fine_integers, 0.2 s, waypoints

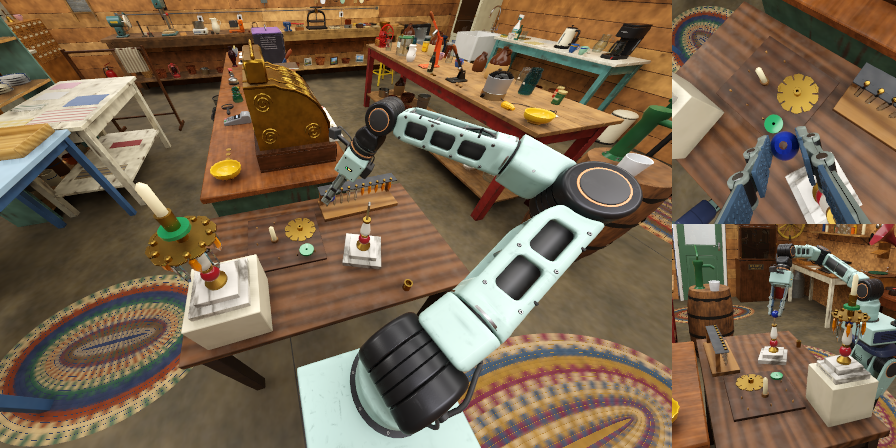R 509 -10 1080, 28 37 -89, 80 -60 0, 32. Base. Camera -4 114 1522, 65 -18 -74, -27 -96 0
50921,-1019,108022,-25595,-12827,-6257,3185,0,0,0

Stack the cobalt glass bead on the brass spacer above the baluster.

49107,-5704,109622,-25586,-12822,-6179,2421,3,-7,-1
